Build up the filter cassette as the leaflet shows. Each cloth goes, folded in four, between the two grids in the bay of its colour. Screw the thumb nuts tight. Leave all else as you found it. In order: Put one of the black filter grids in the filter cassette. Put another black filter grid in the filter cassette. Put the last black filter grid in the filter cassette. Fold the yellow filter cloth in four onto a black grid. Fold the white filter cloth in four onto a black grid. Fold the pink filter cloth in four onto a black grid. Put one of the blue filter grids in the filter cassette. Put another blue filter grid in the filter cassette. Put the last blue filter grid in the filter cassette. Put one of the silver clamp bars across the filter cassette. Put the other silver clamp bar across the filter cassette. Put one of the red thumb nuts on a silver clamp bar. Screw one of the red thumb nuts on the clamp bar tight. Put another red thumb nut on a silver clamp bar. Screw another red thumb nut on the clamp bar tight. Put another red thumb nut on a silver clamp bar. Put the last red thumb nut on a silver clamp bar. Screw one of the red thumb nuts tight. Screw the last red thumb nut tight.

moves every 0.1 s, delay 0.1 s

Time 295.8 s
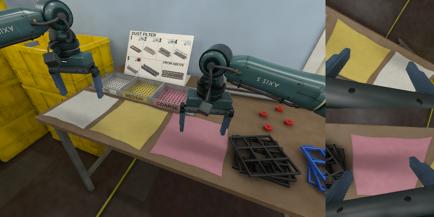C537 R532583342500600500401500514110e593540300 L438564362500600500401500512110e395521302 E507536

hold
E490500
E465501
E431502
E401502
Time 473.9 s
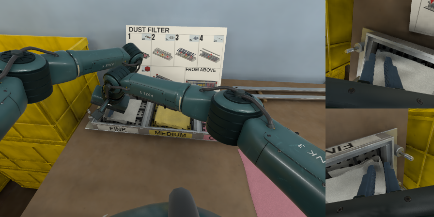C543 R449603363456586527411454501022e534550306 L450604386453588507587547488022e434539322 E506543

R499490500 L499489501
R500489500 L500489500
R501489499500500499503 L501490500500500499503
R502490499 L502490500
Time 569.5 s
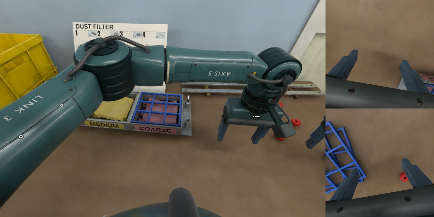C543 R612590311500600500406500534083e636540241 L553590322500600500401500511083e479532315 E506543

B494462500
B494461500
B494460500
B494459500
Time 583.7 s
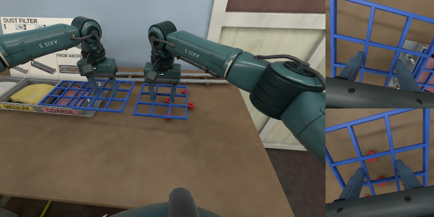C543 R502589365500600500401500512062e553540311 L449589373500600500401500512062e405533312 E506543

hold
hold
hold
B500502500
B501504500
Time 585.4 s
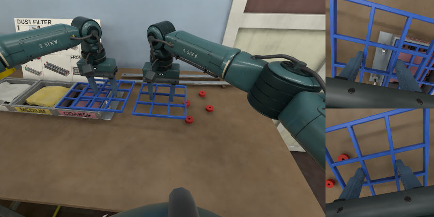C543 R502589365500600500401500512062e553540311 L449589373500600500401500512062e405533312 E506543

B504532500
B504533500
B504535500
B505536500
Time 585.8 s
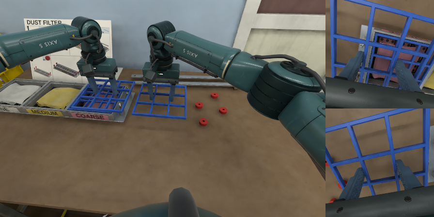C543 R502589365500600500401500512062e553540311 L449589373500600500401500512062e405533312 E506543

B505538500
B505538500
B505539500
B505540501
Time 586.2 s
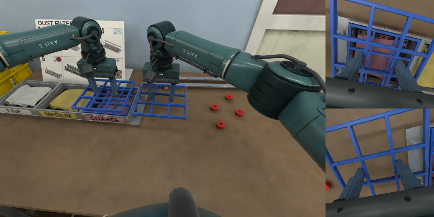C543 R502589365500600500401500512062e553540311 L449589373500600500401500512062e405533312 E506543

B505541501
B505542500
B505542500
B505542500
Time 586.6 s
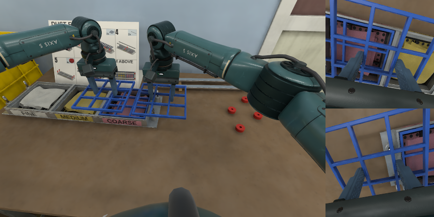C543 R502589365500600500401500512062e555540310 L449589373500600500401500512062e407533311 E506543

B505541500
B505541500
B505542501
B505541501
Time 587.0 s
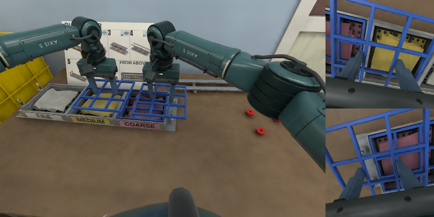C543 R502589365500600500401500512062e553540311 L449589373500600500401500512062e405533312 E506543

B505540500
B505540500
B505539500
L499500500 B505538500
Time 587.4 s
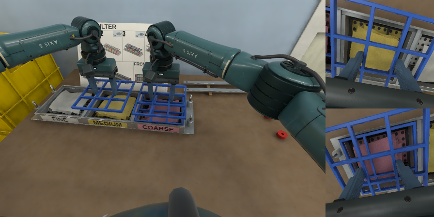C543 R502589365500600500401500512062e554540311 L449589373500600500401500512062e405533312 E506543

B505537500
B505536500
B504535501
B504533500
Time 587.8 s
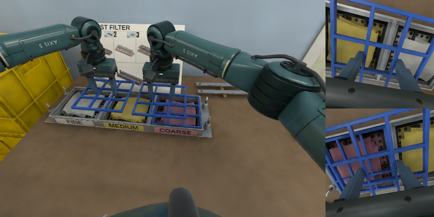C543 R502589365500600500401500512062e555540310 L449589373500600500401500512062e407533311 E506543

B504531500
B504529500
B504528501
B503526500
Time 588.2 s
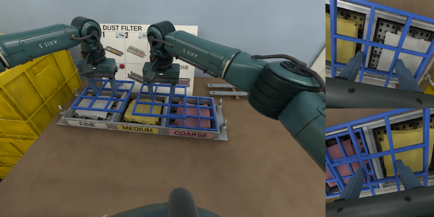C543 R502589365500600500401500512062e553540311 L449589373500600500401500512062e405533312 E506543

B503524500
B503522500
B503520500
B502518500
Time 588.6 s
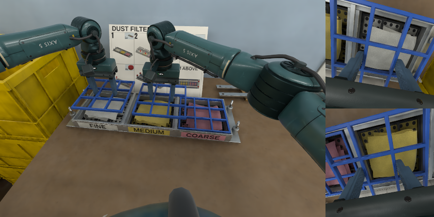C543 R502589365500600500401500512062e553540311 L449589373500600500401500512062e405533312 E506543

B501516500
B501513500
B502511500
B502508500
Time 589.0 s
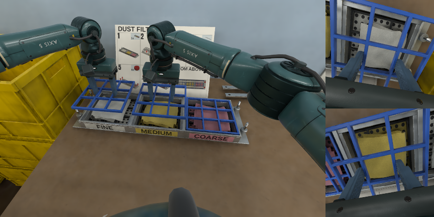C543 R502589365500600500401500512062e553540311 L449589373500600500401500512062e405533312 E506543

B501506500
B500504500
hold
hold
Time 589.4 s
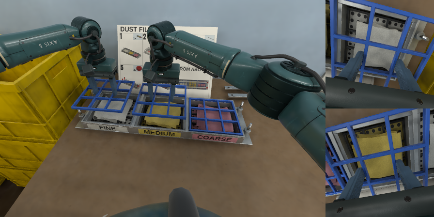C543 R502589365500600500401500512062e553540311 L449589373500600500401500512062e405533312 E506543

hold
R501503501 L504502500
R502507502 L507506500
R503513503 L511513501
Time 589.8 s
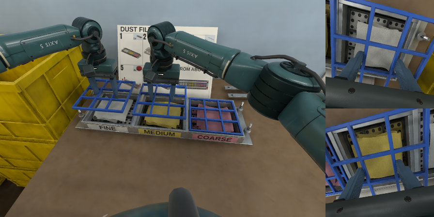C543 R503590366500600500401500512062e553541311 L450590373500600500401500512062e406534312 E506543

R503516503500501500500 L512517501
R502519502 L510521500
R501519500 L505521500
R500515500 L502518500
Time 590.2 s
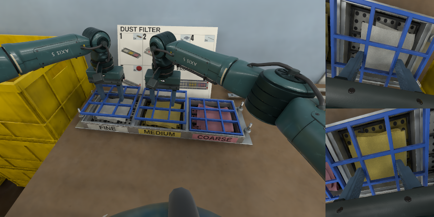C543 R503597367500600500401500513062e553543310 L454597373500600500401500512062e408536314 E506543

R500511500 L501512500
L501506500
R500501500 L500502500
hold
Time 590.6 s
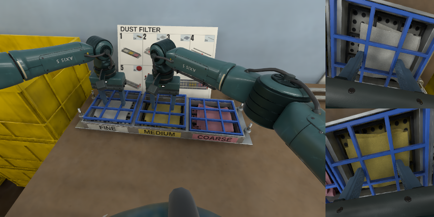C543 R503601367500600500401500513062e553546310 L454602373500600500401500512062e408539314 E506543

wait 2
R500500500
R500501499 L500501500
R500503499 L499502499
R500504500 L499503499
R500504500 L500504500
R500504500 L500504500
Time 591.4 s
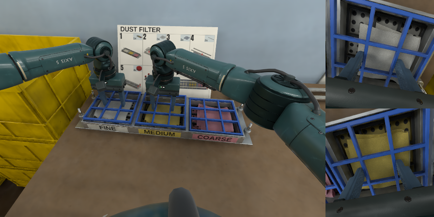C543 R503602367500600500401500513062e553547310 L454603373500600500401500512062e408540314 E506543

R500504500 L500504500
R500504500 L500504500
R499503500 L500504500
R500503500 L500503500
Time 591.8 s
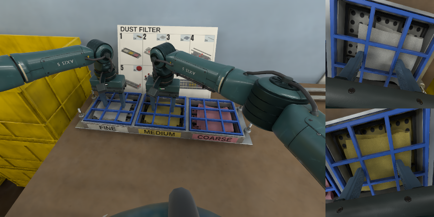C543 R503604366500600500401500513062e553547310 L454605373500600500401500512062e408540314 E506543

L500502500
R500502500 L500502500
R500500500 L500500500
hold
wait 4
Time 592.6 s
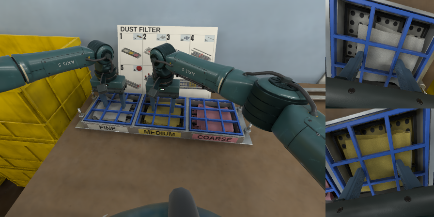C543 R503604366500600500401500513062e553547310 L454605373500600499401500512062e408540314 E506543

R500500500500500500509 L500500500501500500509
hold
R500500500500500500510 L500500500500500499510
hold
hold
